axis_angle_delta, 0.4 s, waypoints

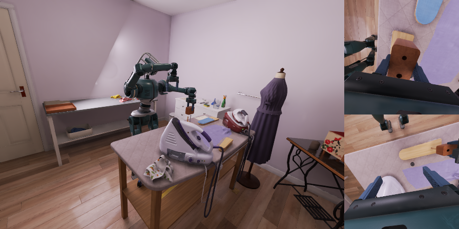R 416 22 1305, 0 0 -100, 0 100 0, 110. L 435 301 1074, 1 1 -100, 100 1 1, 54. Base. Camera 1400 -897 1536, -68 65 -34, 67 74 8

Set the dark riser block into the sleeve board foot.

right position: 0.0 0.0 0.0
left position: 0.0 0.3 -1.1; rotation: 0.58 -0.80 -0.13 0.1; gripper: 4.4
base: 0.0 0.0 0.0
